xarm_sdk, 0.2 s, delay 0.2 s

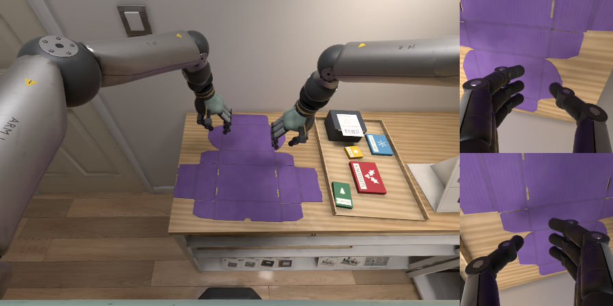R 612 -182 933, 5 20 -98, 3 98 20, 34, tips 0 -27 145, 23 25 147, 0 25 147, -23 25 147. L 679 42 934, 4 -20 -98, 4 98 -20, 34, tips 0 27 145, 23 -25 146, 0 -25 146, -23 -25 146. Base. Head 0 53. Camera 131 -1 1505, 60 0 -80, 0 -100 0
right.set_servo_cartesian([611.8, -182.1, 932.9, 168.5, 2.3, 177.6])
right.set_gripper_position(232)
right.move_thumb(0.0, -27.1, 145.1)
right.move_index(23.0, 25.1, 146.8)
right.move_middle(0.0, 25.1, 146.8)
right.move_ring(-23.0, 25.1, 146.8)
left.set_servo_cartesian([678.9, 41.8, 934.2, -168.3, 2.5, 178.2])
left.set_gripper_position(229)
left.move_thumb(0.0, 26.9, 144.9)
left.move_index(23.0, -24.8, 146.4)
left.move_middle(0.0, -24.8, 146.4)
left.move_ring(-23.0, -24.8, 146.4)
base.move(0.0, 0.0, 0.0)
head.move(0.0, 52.7)

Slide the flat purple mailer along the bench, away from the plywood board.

right.set_servo_cartesian([670.4, -178.6, 883.7, 168.5, 2.3, 177.5])
right.set_gripper_position(229)
right.move_thumb(0.0, -27.8, 144.6)
right.move_index(23.0, 25.2, 146.8)
right.move_middle(0.0, 25.2, 146.8)
right.move_ring(-23.0, 25.2, 146.8)
left.set_servo_cartesian([681.4, 43.7, 887.6, -168.3, 2.4, 178.1])
left.move_thumb(0.0, 26.9, 145.0)
left.move_index(23.0, -24.6, 146.8)
left.move_middle(0.0, -24.6, 146.8)
left.move_ring(-23.0, -24.6, 146.8)
base.move(-0.1, 0.0, 0.0)
head.move(0.2, 52.7)
